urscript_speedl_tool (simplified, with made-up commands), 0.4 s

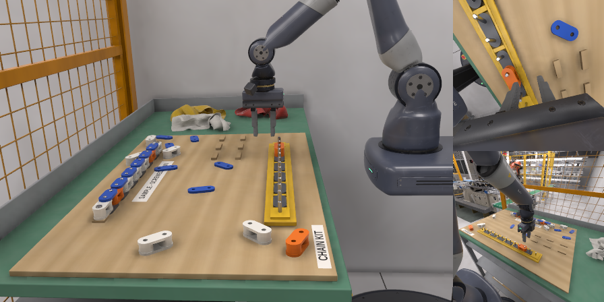R 90 328 1264, 0 100 0, -98 0 18, 37. Base. Camera 422, -1 29 96, 100 5 0

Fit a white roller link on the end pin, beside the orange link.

speedl(in_tool([-0.014, 0.244, -0.003, 0.00, 0.01, 0.41]), a=5)
rq_move(169)
set_base([0.000, 0.000, 0.000])
